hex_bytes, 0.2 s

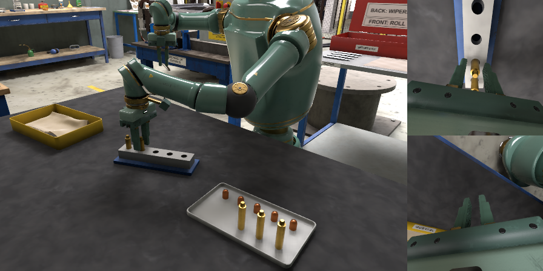R -171 292 1310, -1 100 0, 100 1 -2, 16. L -188 424 821, 0 100 -1, -46 -1 -89, 32. Base. Camera 486, 0 44 90, 100 0 0

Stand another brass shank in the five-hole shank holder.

800800800800800800DA48078007BC800800800B5C800800800
